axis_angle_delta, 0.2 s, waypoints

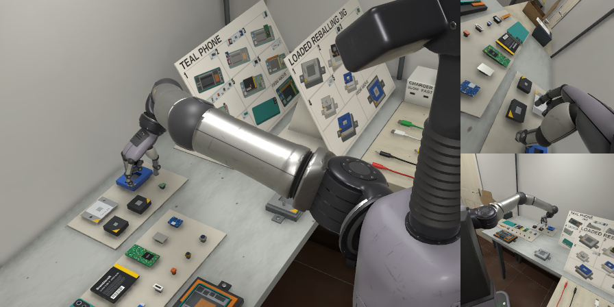R 300 -624 85, 0 0 -100, 97 23 0, 33, tips 13 7 105, 13 70 105, 5 37 62, -9 34 55. Base. Camera 454 375 900, -27 -74 -61, -92 38 -6

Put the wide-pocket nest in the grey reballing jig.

position: 1.5 0.6 -0.9; rotation: 0.01 0.00 1.00 11.5; gripper: 3.5; thumb: 0.0 0.0 0.0; index: 0.0 0.1 0.0; middle: 0.0 0.0 0.1; ring: 0.0 0.0 0.0
base: 0.0 0.0 0.0
